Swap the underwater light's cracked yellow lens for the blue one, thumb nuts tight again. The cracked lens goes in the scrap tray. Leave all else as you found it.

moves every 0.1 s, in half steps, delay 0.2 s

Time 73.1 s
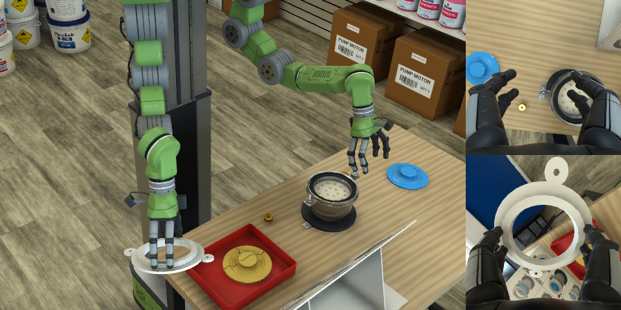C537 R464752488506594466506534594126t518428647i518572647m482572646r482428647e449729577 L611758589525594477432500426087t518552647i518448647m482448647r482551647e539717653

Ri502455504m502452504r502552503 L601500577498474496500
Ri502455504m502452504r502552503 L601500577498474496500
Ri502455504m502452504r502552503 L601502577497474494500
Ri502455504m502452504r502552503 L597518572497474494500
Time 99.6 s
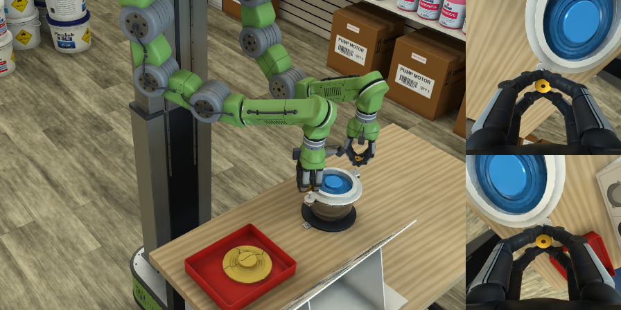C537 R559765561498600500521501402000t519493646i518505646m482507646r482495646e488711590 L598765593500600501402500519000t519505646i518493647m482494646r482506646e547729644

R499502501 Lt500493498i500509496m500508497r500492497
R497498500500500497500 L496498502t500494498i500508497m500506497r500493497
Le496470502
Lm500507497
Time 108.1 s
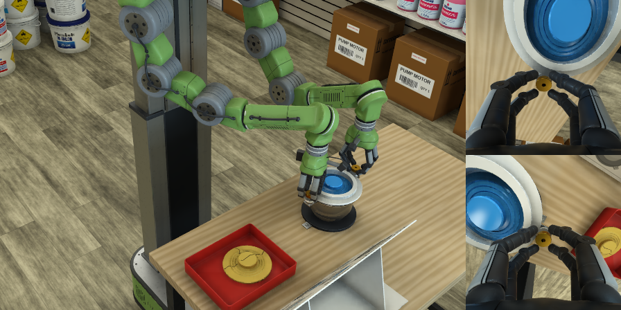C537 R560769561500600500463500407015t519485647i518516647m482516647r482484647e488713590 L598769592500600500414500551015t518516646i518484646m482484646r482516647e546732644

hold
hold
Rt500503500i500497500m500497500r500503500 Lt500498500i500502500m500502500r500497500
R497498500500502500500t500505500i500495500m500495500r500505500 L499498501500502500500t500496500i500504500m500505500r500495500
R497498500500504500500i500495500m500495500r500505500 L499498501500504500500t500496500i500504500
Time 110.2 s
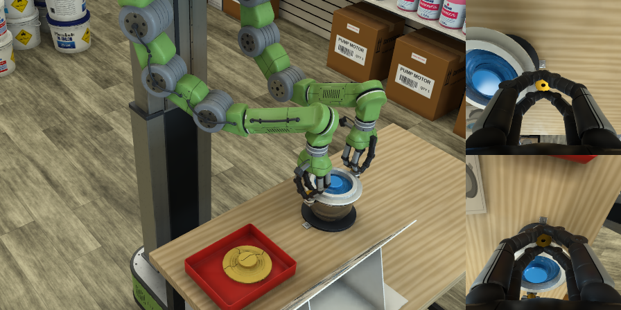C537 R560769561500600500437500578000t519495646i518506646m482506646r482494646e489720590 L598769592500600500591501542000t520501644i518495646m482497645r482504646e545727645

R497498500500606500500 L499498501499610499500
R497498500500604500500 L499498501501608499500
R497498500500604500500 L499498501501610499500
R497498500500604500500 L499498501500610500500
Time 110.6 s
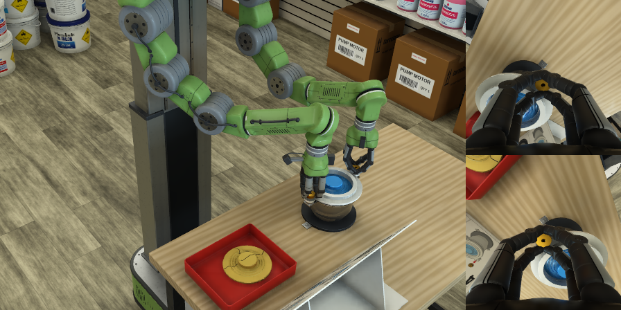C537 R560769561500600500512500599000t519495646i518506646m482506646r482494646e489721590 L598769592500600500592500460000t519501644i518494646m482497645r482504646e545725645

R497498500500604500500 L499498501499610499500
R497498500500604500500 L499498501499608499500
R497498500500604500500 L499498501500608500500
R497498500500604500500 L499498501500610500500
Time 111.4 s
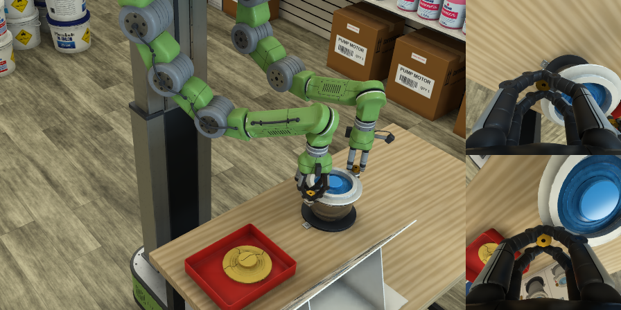C537 R560769561500600500597500476000t519495646i518506646m482506646r482494646e490724589 L598769592499600500442500418000t519502644i518495646m482498645r482505646e544719646

R497498500500600500500 L497498500500606500500
R497498500501584499500 L497498500500590500500
R497498500500562500500e500502497 L497498500500566500500e500476500
R497498500500534500500 L497498500500534500500
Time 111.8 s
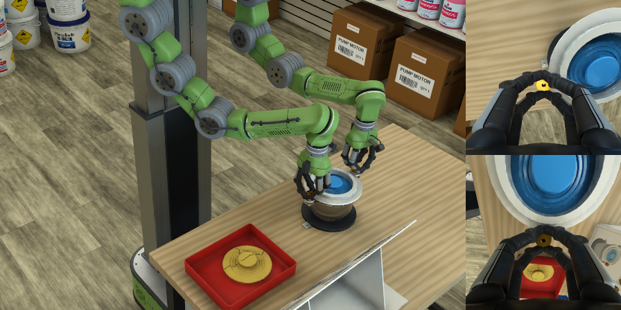C537 R560769561500600500564500423000t519495646i518506646m482505646r482494646e490725589 L598769592500600500404500471000t520502644i518495646m482498645r482505647e544716647

Rt500508497i500488495m500489495r500512495 L497498500500510500500
hold
Rt500508496 Lt499495498i500512494m500511495r500485493
hold
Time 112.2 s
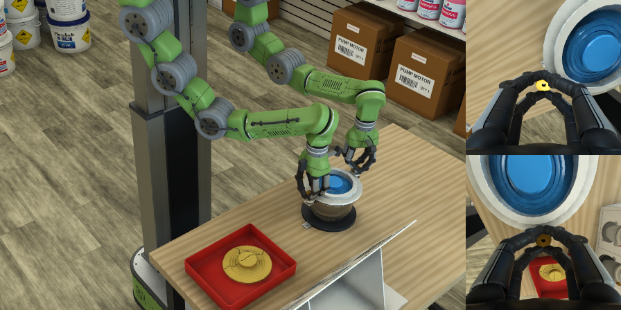C537 R560769561500600500552500414000t519495647i518506647m482506646r482494647e490725589 L598769592500600500401500487000t520502644i518495646m482498645r482505647e544713647

R497496500500492500500t499504497i500492496m500493496r500507496 L497496500500492500500t499499499i500507496m500505497r500491495
R497494500500482500500t499496499i500502499m500503499r500498499 L497494500500482500500t499507501i500497499m500495500r500502498
R497492500500464500500t499490500i500508500m500509500r500492500 L497492500500464500500t499513502i500490501m500488501r500510500
R496490502499444499500i500509500m500510501r500492500 L497490500499442499500t499513502i500488502m500486502r500512501
R496492502500422500500t500492500i500508500m500510501r500492500 L494490500499418499500t499511502i500488502m500487502r500512502
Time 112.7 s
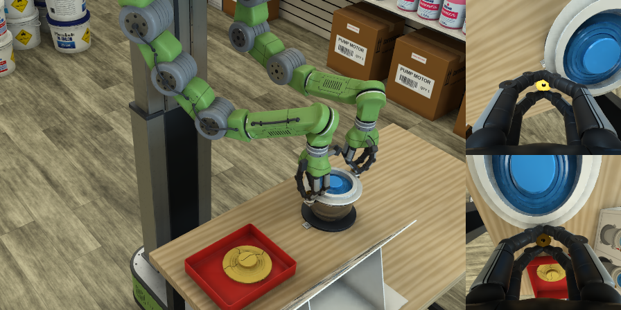C537 R560769561500600500560500420000t519493646i518508646m482507646r482492646e490725589 L598769592499600501403499476000t519505645i518495645m482496645r482505645e544714646

R496496502500406500500t500497500i500504500m500504500r500496500 L496498502500400500500t500504501i500495501m500494501
R497500500500398500500t500499500i500501500m500501500r500499500 L497500500500392500500t501500500i500499500m500499500r500501500
R497500500500396500500t500501500 L499500499500390500500t500498500
R500498500500396500500 L497498500500390500500
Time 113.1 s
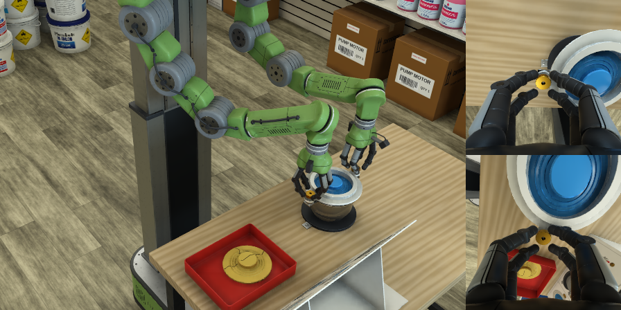C537 R560768561500600500596500470016t518484646i518516646m482516646r482484646e490724589 L598768592500600500438500422018t518517647i518483647m482483647r482518647e544716646

R497500500500396500500 L499498501500390500500m500501500
R496500502500396500500 L496498502500392500500r500499500
R496498502500396500500 L496498502500392500500
R496498502500394500500 L497498500500390500500
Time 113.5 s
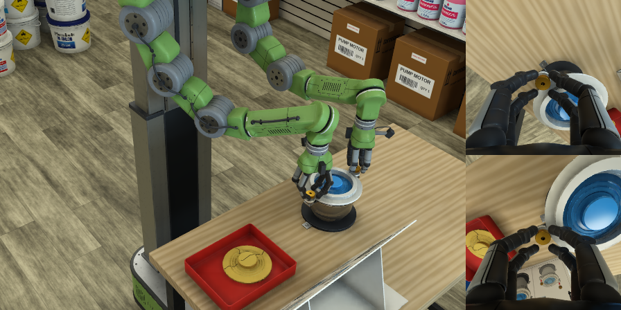C537 R560768561500600500588500548015t518484646i518516646m482516646r482484646e490723589 L598768592500600500517500401015t518515647i518484646m482484647r482516647e544720646

R497498500500396500500 L499498501501390501500
R499498499500396500500 L499498501500390500500
R499498501500396500500 L497498500500392500500
R497498503500396500500 L497498500500392500500
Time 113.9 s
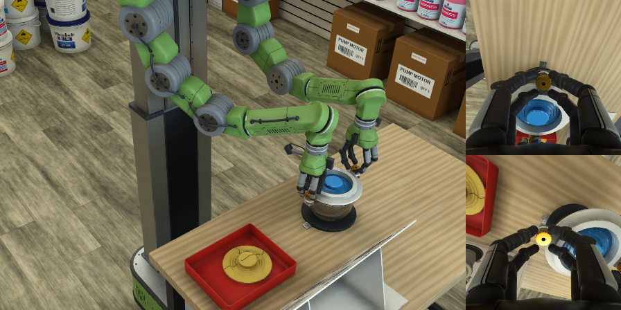C537 R560768561500600500527500596015t518485646i518516646m482516646r482484646e489721589 L598768592500600500584500446015t518515647i518484646m482484647r482516647e545723646

R496498502500396500500e501484499 L497498500500390500500
R497500500500396500500 L497500500500390500500
R497498500500396500500 L497498500500392500500
R497498500500396500500 L496498502500392500500
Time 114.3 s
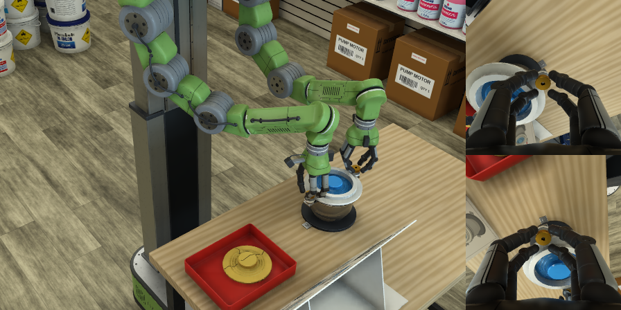C537 R560768561500600500450499586015t518485646i518516646m482516646r482484646e489719589 L598768592500600500596500527015t518515647i518484646m482484647r482516647e545725645

R497498500499396499500 L499498501500390500500
R499498501499396499500 L499498501500390500500
R497498503500396500500 L497498500500390500500
R496498502500396500500 L497498500500392500500
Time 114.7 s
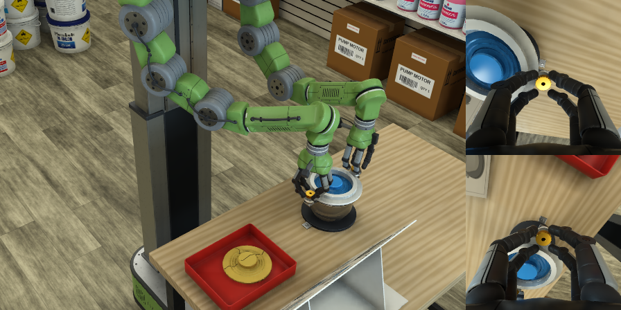C537 R560768561500600500403500524015t518485646i518516646m482516646r482484646e489717590 L598768592500600500545500590015t518515647i518484646m482484647r482516647e545728645

R497498500501396499500 L497498500500392500500
R497502500500396500500 L499500501500390500500
R497504500500400500500 L499502501500394500500
R497502500500416500500 L496504502499412499500
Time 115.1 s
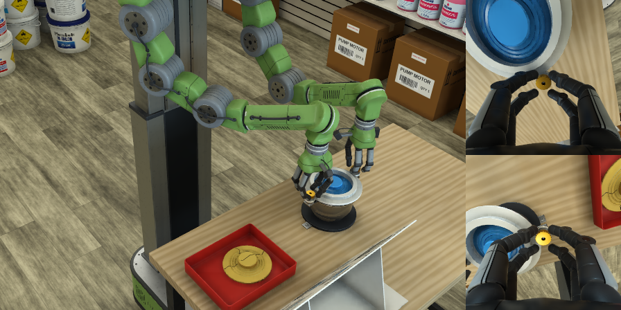C537 R560768561500600500421500439015t518485646i518516646m482516646r482485646e488714590 L598768592500600501454499589015t518515647i518484646m482484647r482516647e546729644

R497502500500438500500 L497502500499436499500
R497502500500466500500 L496500502500466500500
L497498500500488500500
hold
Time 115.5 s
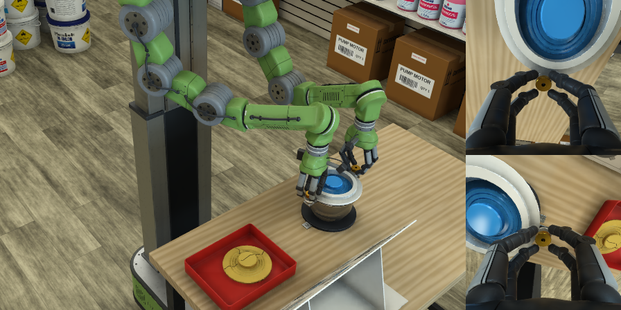C537 R560769561500600500458499409015t518485646i518516646m482516646r482485646e488713590 L598769592500600500417500556015t518515647i518484646m482484647r482516647e546731644

L499498501
Rt500502500i500498500m500498500r500502500 Lt500496500i500503500m500503500r500497500
Rt500504500i500495500m500495500r500504500 Lt500494500i500505500m500505500r500495500
Rr500504500 L496498502500502500500t500494500m500505500r500495500
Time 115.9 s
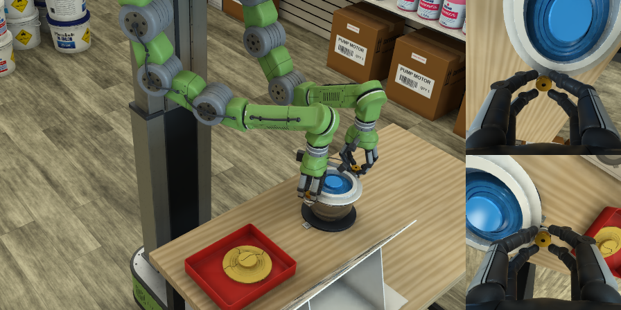C537 R560769561500600500458500409014t518485646i518515646m482515646r482485646e488713590 L598769592500600500416500555014t518515647i518485646m482485647r482515647e546731644

R497498503501502499500t500504500i500495500m500495500r500505500 L496498502500504500500t500494500i500505500m500505500r500495500
R496498502501506499500t500504500i500495500m500495500r500505500 L497498500500506500500t500494500i500505500m500505500r500495500
R497498500500514500500t500504500i500495500m500495500r500505500 L499498501500512500500i500505500m500505500r500495500
R497498500500522500500t500504500i500499500m500495500r500505500 L499498501500522500500i500505500m500505500r500495500
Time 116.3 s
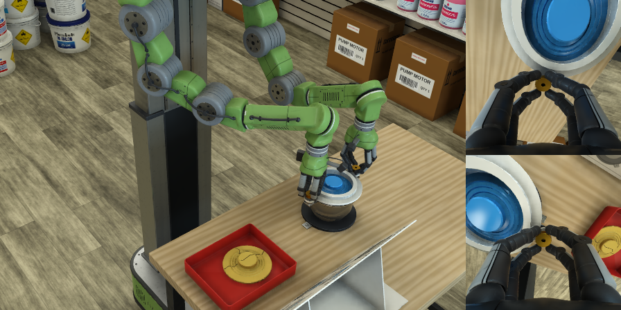C537 R560769561500600500456500410004t518490646i518510647m482510647r482490647e488713590 L598769592500600500418500557001t518508647i518490647m482490647r482509647e546731644

R499500501500538500500t500505500i500501500m500496500r500505500 L499498501500542500500t500496498i500504498m500504498r500496498
R497500500500558500500t500502499i500496498m500497498r500503498 L499498501499562499500t500491496i500511495m500511495r500489495
R497498500500580500500t500505497i500489496m500491495r500509496 L497498500499584499500t500488494i500517492m500515492r500484492
R497500500499596501500t500509495i500484493m500485492r500514493 L497498500500600500500r500484492
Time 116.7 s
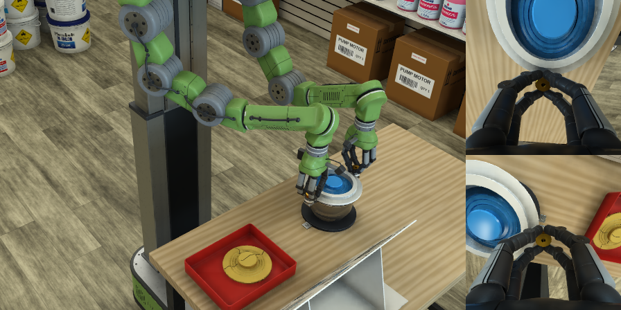C537 R560769561500600500432500427000t518493647i518509647m482507647r482493647e488714590 L598769592500600500439500580000t519505647i518492647m482494646r482507647e546730644

R497498500499602499500t500511495i500484492m500484492r500515492 L497498500500608500500t499488494i500518492m500516492r500483492
R499498501499602499500m500483492r500515492 L499496501500608500500t499491495
R497498500500604500500i500485493 L499496501501608499500
R497498500500604500500 L497498500501608499500t499492496i500514492m500512494r500486493
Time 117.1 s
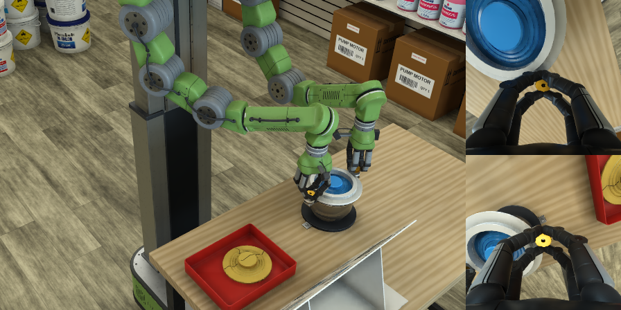C537 R560769561500600500400500494000t519493646i518505645m482506646r482495646e488717590 L598769592500600500514500599000t519501645i518495646m482497645r482504646e546729645

R497498500500604500500 L497498500500608500500
R497498500500604500500 L499498501500608500500i500515492m500513493
R497498500500602500500 L499498501500608500500i500516492r500485492
R497498500500602500500 L497498500500610500500
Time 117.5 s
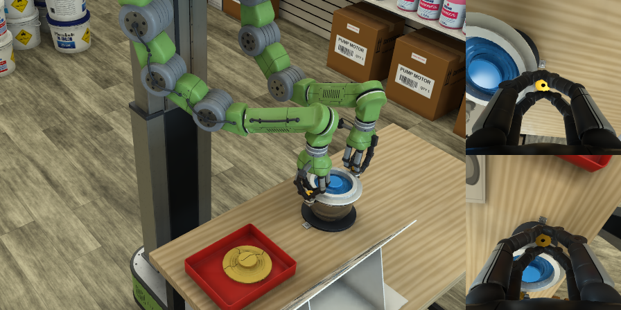C537 R560769561500600500432500574000t519493646i518504646m482506646r482495646e489719590 L598769592500600500588500548000t519500645i518494646m482497645r482504646e545727645

R497498500500604500500 L496496502499608499500i500516492
R497498500500604500500 L496498502499608499500r500486493
R497498500500602500500 L499498501500608500500
R497498500500604500500 L499498501500608500500
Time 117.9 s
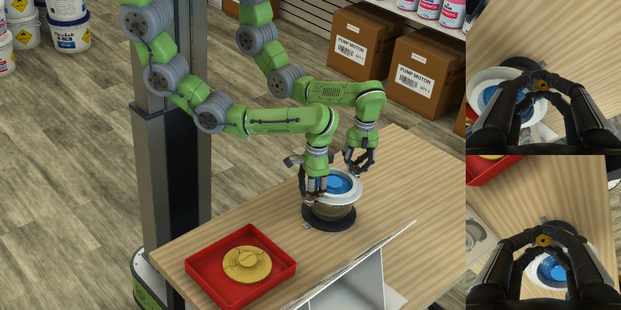C537 R560769561500600500495500600000t519493646i518504646m482506646r482495646e489721590 L598769592500600500597500478000t519500645i518494646m482497645r482504646e545725646

R497498500500604500500 L499498501500608500500
R497498500500602500500 L499498501499608499500m500512494
R497498500500602500500 L499498501499608499500
R497498500500604500500 L499498501500608500500
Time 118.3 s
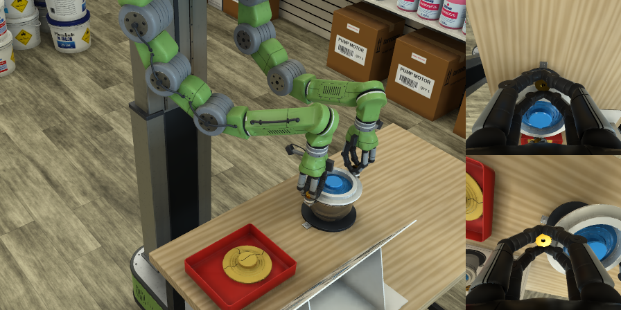C537 R560770561500600500567500574000t519493646i518504646m482506646r482495646e489722590 L598769592499600500549500413000t519500645i518494646m482497645r482504646e545722646

R497498500500604500500 L499498501501608499500
R497498500500602500500 L499498501499608499500
R497498500500602500500 L499498501499608499500
R496498502500604500500 L499498501500610500500
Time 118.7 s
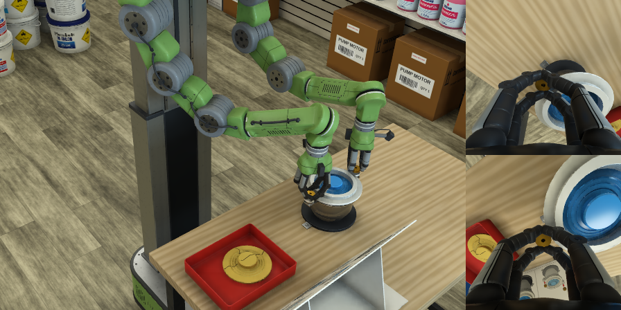C537 R560770561500600500600500505000t519493646i518504646m482506646r482495646e490723589 L598769592500600500470500405000t519501645i518494646m482497645r482505646e544719646

R496498502500604500500 L499498501500608500500
R497498500500600500500 L497498500500604500500
R496498502499584499500 L497496500500588500500m500512494r500485492
R496498502499562499500e499504501 L497498500500566500500e501480499
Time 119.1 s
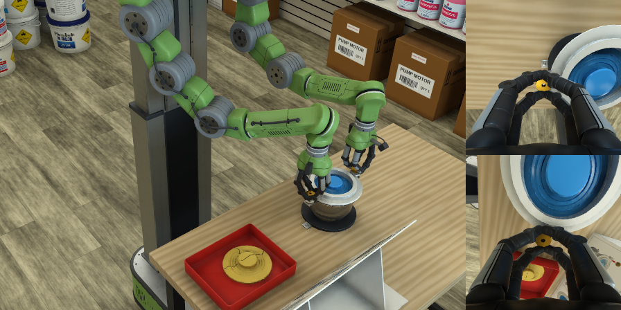C537 R560770561500600500569500427000t519493646i518504646m482506646r482495646e490724589 L598769592500600500406500465000t519501645i518495646m482498645r482505646e544716647

R496498502500532500500 L497498500499536499500t499493496i500512494m500510495r500488494
R497498500500510500500 Lt499494497i500511495m500508496
Lr500489495
hold
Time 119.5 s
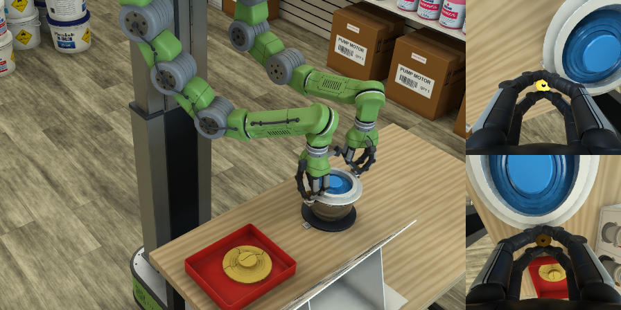C537 R560770561500600500552500414000t519493646i518504646m482506646r482495646e490724589 L598769592500600500401500487000t519501645i518494646m482498645r482505646e543713647

Rr500514493 Lt499495497i500510495m500508496r500490495
R496496502500492500500t500506496i500491495m500490494r500509495 L497496500500492500500t499499499i500506497m500503498r500495497
R496492502500482500500t500498499i500502499m500501499r500498499 L497492500500482500500t499508500i500497499m500494500r500504499
R497492500500464500500t500492501i500510501m500508501r500490501 L497490500500462500500t499513501i500490501m500488502r500510501
R497490500501446499500t499492501i500511501m500509501r500490501 L497488500500442500500t499513501i500488501m500487502r500511501
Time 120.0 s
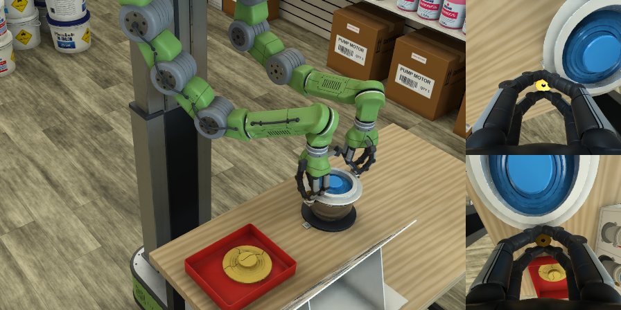C537 R560769561500600500555500417000t519493646i518505646m482506646r482495646e490724589 L598769592500600500402500483000t519502645i518495646m482497645r482504646e543714647

R496492502501422499500t499493501i500511501m500508501r500491501 L496492502500418500500t500510501i500489501m500488502r500511501
R496498502500404500500t500497500i500504500m500504500r500496500 L496498502500400500500t500503501i500496501m500495501r500506501
R497500500500398500500t500499500r500499500 L499500499500394500500m500499500r500501500
R499500501500398500500 L499500499500392500500i500501500m500501500r500499500
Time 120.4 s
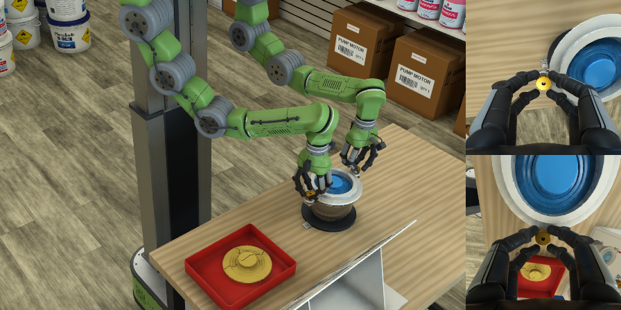C537 R560768561500600500592500462016t518484647i518517647m482515647r482484647e490723589 L598768592500600500430500429018t518517647i518483646m482483647r482517646e544716647

R499498501500398500500 L499500501500390500500t500499500
R497498500500396500500 L497498503500392500500m500501500
R497498500500396500500 L496498502500392500500
R496498502500396500500 L497498500500392500500
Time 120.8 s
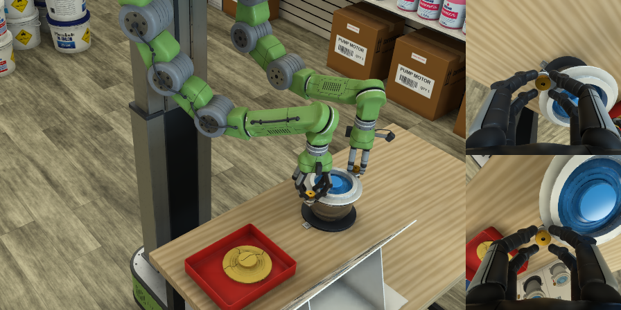C537 R560768561500600501596500529016t518484647i518516646m482516647r482484646e490722589 L598768592500600500495500400016t518516647i518484647m482484647r482516647e544719646

R496498502500396500500 L497498500500392500500
R497500500500396500500 L496498502501390501500
R499498501500398500500 L497498500500390500500
R497498500500398500500 L497500500500392500500
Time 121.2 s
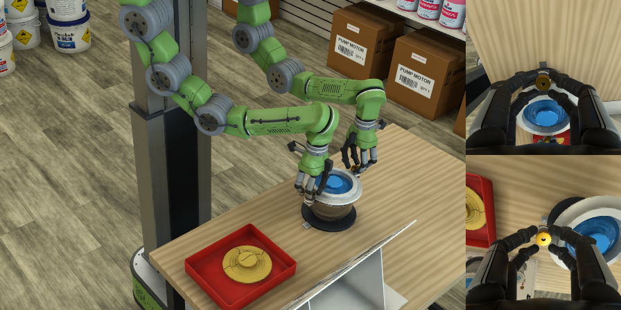C537 R560768561500600500537500593016t518484647i518516646m482516647r482484646e490721589 L598768592500600500577500437016t518516647i518484646m482484647r482516646e545722646

R497498500499396499500 L499498501500392500500
R497498500499396499500 L497498500500392500500
R496498502500396500500 L497498500500392500500
R497498500500396500500 L497498500500392500500
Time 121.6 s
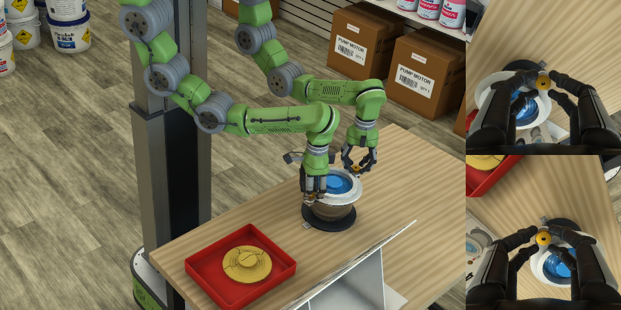C537 R560768561500600500470500595016t518484647i518516646m482515646r482484646e489719590 L598768592500600500600500504016t518516647i518484646m482484647r482516646e545725645

R497500500500398500500 L499498501500392500500
R497500500500398500500 L497498500500392500500
R499498501500396500500 L497498500500392500500
R499498501500396500500 L496498502500392500500
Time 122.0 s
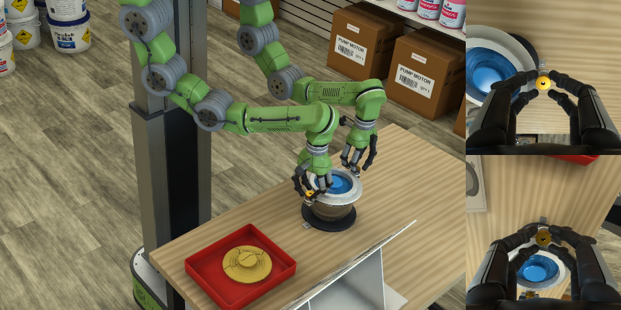C537 R560769561500600500411500545016t518484647i518516646m482515646r482484646e489717590 L598768592500600500564500577016t518516647i518484646m482484647r482516646e545727645

R496498502500396500500 L497498503500390500500
R496498502501398499500e499484499 L499498501499390501500
R497500500501398499500 L499500501500392500500
R497502500500400500500 L497502500500396500500
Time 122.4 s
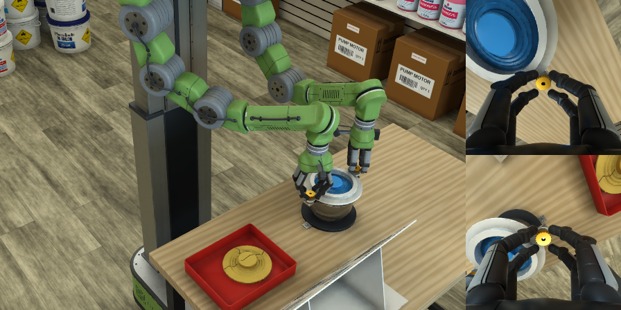C537 R560768561500600500405500468016t518484647i518516646m482515646r482484646e488715590 L598768592500600500486500599015t518516647i518485646m482484647r482516646e546729644

R497504500500416500500 L497504500500412500500
R497504500500438500500 L497502500500436500500
R497500500500466500500 L496500502500466500500
L497498500499488499500
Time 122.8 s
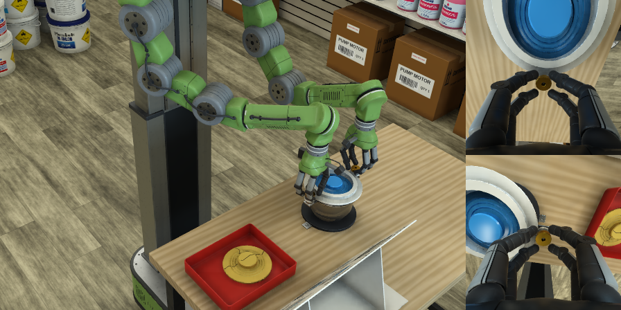C537 R560769561500600500447500415016t518484647i518516646m482515646r482484646e488713590 L598769592500600500425499566015t518516647i518485646m482484647r482516646e546731644

R496500502
hold
hold
hold
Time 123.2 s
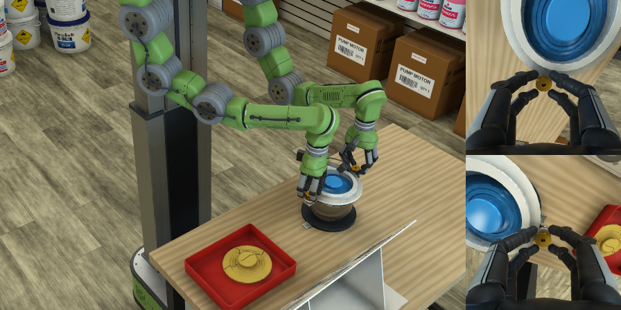C537 R560769561500600500455500411016t518484647i518516646m482515646r482484646e488713590 L598769592500600500418500558015t518516647i518485646m482484647r482516646e546731644

Rt500505500i500496500m500495500r500505500 Lt500494500i500504500m500505500r500495500
L497498503500502500500
R499498501499504499500t500505500i500495500m500495500r500505500 L497498503500504500500t500494500i500504500m500506500r500495500
R499498501499506499500t500505500i500495500m500495500r500505500 L497498500500506500500t500494500i500504500m500506500r500495500
R496498502500512500500t500505500i500495500m500495500r500505500 L497498500500512500500t500494499i500504500m500506499r500495500
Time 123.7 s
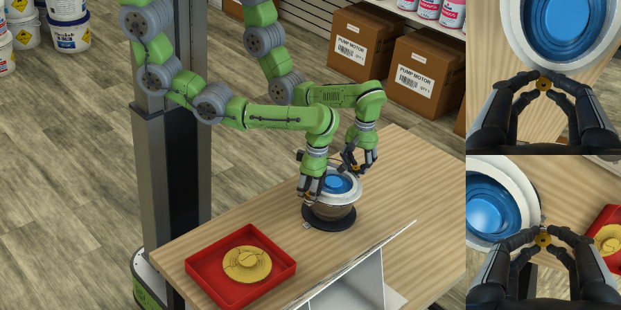C537 R560769561500600500454500411007t518489647i518512646m482511647r482489647e488713590 L598769592500600500419500559006t518510647i518488646m482489647r482512647e546731644

R497498500501522499500t500503500i500495500m500495500r500505500 L497498500500522500500t500495499i500505500m500506500r500495500
R497500500501540499500t500500499i500495500m500495500r500505500 L499498501501542499500i500505500r500499500
R497498500500558500500t500503499i500497499m500497499r500503499 L499498501501562499500t500496498i500504498m500504498r500496498
R497498500500580500500t500507497i500492496m500491496r500508496 L497500500500584500500t500491496i500511495m500511494r500488494
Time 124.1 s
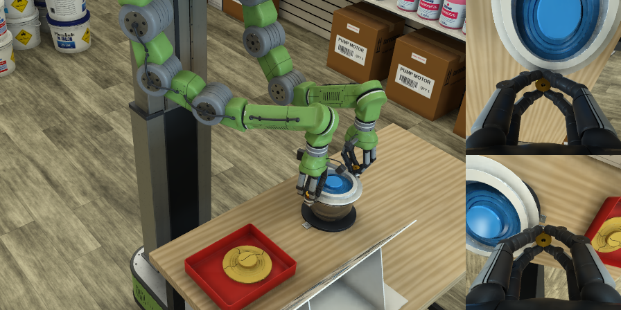C537 R560769561500600500438500421000t518492647i518508647m482508647r482493647e488714590 L598769592500600500432500573000t519506647i518491647m482494647r482508647e546730644

R499500501500596500500t500511496i500489494m500487493r500512494 L497498500500600500500t499488495i500516492m500515492r500483492
R499498501500600500500t500511496i500488494m500486493r500513494 L497496503500606500500t499488495i500517492m500516492r500482492
R497498500500602500500t500510495i500486493m500485492r500514493 L499496501500608500500t499491495i500514493
R497498500500602500500t500511495i500484493m500483492r500516492 L499498501500608500500
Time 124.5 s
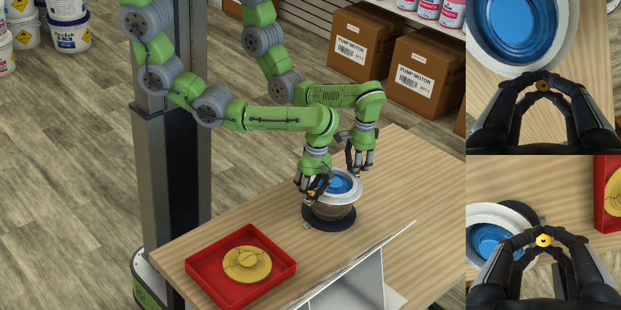C537 R560770561500600500403500477000t519494646i518506646m482506647r482494646e488716590 L598770592500600500497500600000t519501645i518494646m482495646r482507646e546729645

R497498500499602501500 L499498501500608500500
R497498500499604501500i500484492 L499496501500608500500
R497498500500604500500 L497498500500608500500
R497498500500602500500 L497498500499606499500
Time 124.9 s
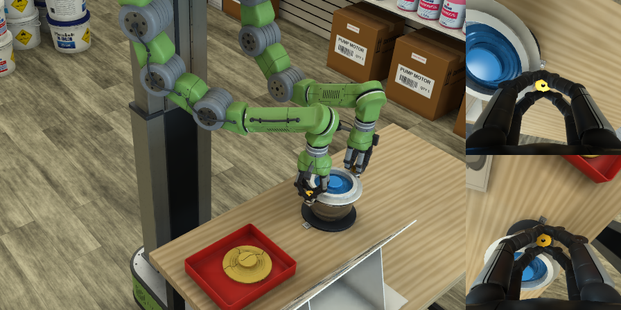C537 R560770561500600500421500561000t519495646i518506646m482506647r482495646e489718590 L598770592500600500578500562000t519500645i518494646m482496646r482505646e545727645

R497498500500602500500 L497498500499606499500
R497498500500602500500 L499498501500608500500
R497498500500602500500 L497498500500608500500
R497498500500602500500 L496498502500606500500
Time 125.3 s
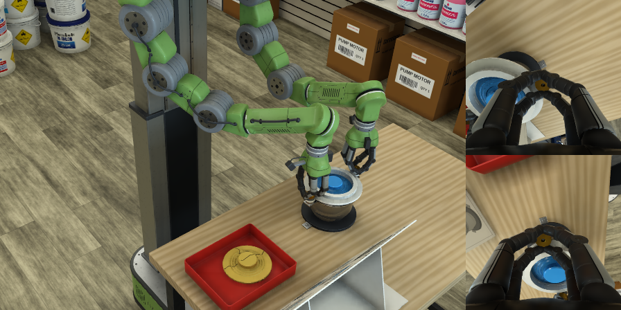C537 R560770561500600500477500597000t519495646i518506646m482506647r482495646e489720590 L598770592499600500600500496000t519500644i518493646m482497646r482504646e545725645

R497498500500602500500 L497498503500608497500
R497498500500602500500 L499498501499608499500
R497498500500602500500 L499498501500608500500
R497498500500602500500m500483491 L499498501500608500500
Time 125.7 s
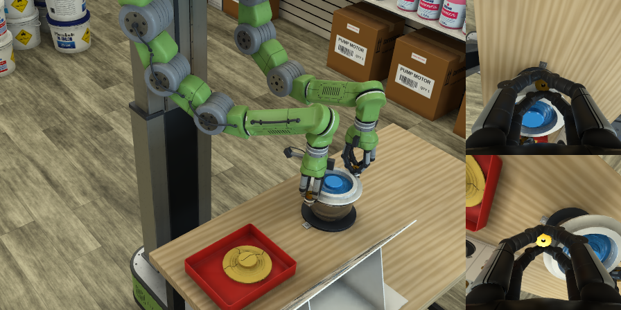C537 R560770561500600500560500580000t519495646i518506646m482506647r482495646e489721589 L598770592499600500557500418000t519501644i518491647m482497645r482505646e544723646

R497498500500602500500 L499498501500606500500i500518491
R497498500500604500500 L499498501500606500500
R497498500500602500500 L499498501499608499500
R497498500500602500500 L499498501499608499500
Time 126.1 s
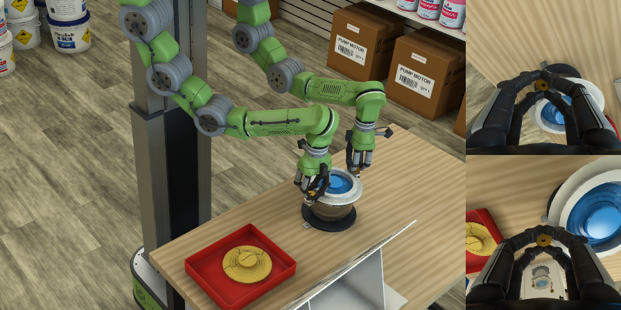C537 R560770561500600501599500514000t519495646i518506646m482506646r482495646e490723589 L598770592499600500479500402000t519501645i518491647m482498645r482505646e544720646

R497498500500602500500 L499498501500608500500
R497498500500602500500 L497498500500608500500
R497498500500600500500 L497498500500604500500
R496498502500584500500 L497498500500586500500
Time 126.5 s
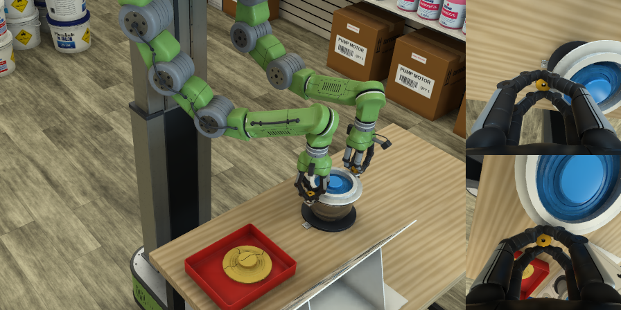C537 R560770561500600501586500448000t519495646i518506646m482506646r482495646e490724589 L598770592500600500419500441000t519501645i518491647m482498645r482505646e544717646

R496498502500560500500e501502499 L497498500500564500500e500480500
R497498500499534499500 L497498500500536500500
Rt499508497i500489495m500488495r500511495 Lt499495498i500514494m500509496r500489495
hold
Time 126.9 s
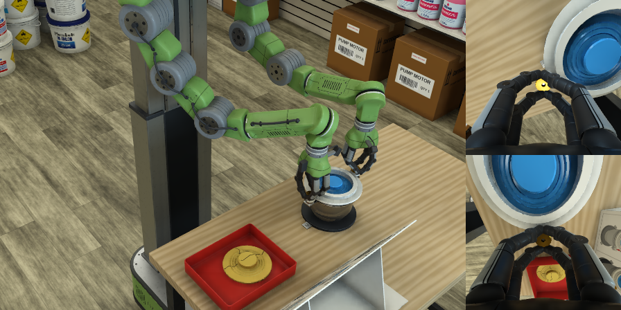C537 R560770561500600500552500415000t519495646i518506646m482506646r482494646e490724589 L598770592500600500401500487000t519501645i518491647m482498645r482505646e544713647

hold
R497496500500492500500t500507497i500491496m500490495r500510496 L497496500500492500500t499496498i500512494m500507496r500491495
R497494500500482500500t500500498i500498498m500498497r500502498 L497494500500482500500t499503500i500505497m500499499r500499498
R497492500500464500500t500492499i500506499m500506499r500494499 L497492500499462499500t499511501i500497499m500490500r500508500
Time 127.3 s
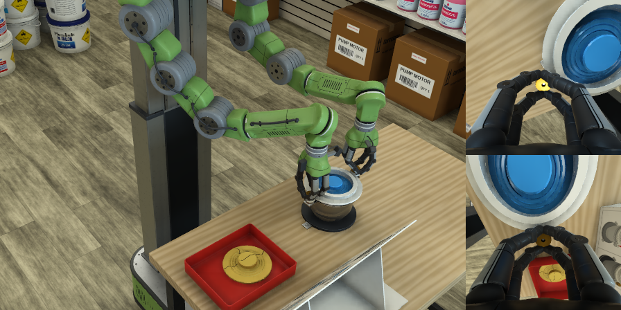C537 R560770561500600500554500416000t519495647i518507646m482506647r482494647e490724589 L598770592499600500401499485000t519502645i518491647m482497646r482504646e544713647

R497490500500444500500t499490500i500508500m500510500r500491500 L497490500499442499500t499513501i500494499m500488501r500511501
R496492502500424500500t499490501i500508501m500510501r500491500 L497492500500420500500t499512501i500494500m500488501r500512501
R496498502500406500500t500495501m500506501 L496498502501402501500t500506501m500493501r500510502
R499500501500398500500t500499500r500498500 L497500500501394499500t500501500m500498500r500503500
